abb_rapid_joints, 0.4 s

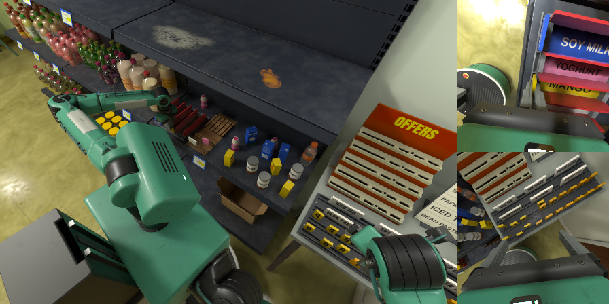R joints 127 85 -76 132 -73 113 -120, 357 -409 372, 41 -9 -91, -21 -98 0, 110. L joints 82 96 -92 118 86 -80 121, 393 534 43, 0 0 -100, 99 16 0, 5. Torso joints 445. Base. Camera 39 -248 916, 43 41 -81, 71 -70 2
T_ROB_R: MoveAbsJ [127.5,85.2,-75.6,132.2,-73.4,113.1,-119.8], vmax, fine, tool0;
T_ROB_R: g_MoveTo 110.0;
T_ROB_L: MoveAbsJ [81.7,96.4,-92.1,117.8,85.8,-80.4,120.9], vmax, fine, tool0;
T_ROB_L: g_MoveTo 4.8;
Set_torso [444.7];
Set_base [0.0,0.0,0.0];

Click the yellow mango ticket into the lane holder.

T_ROB_L: MoveAbsJ [80.6,96.1,-93.0,117.6,84.9,-78.5,121.0], vmax, fine, tool0;
T_ROB_L: g_MoveTo 0.0;
Set_base [0.0,-0.1,0.0];
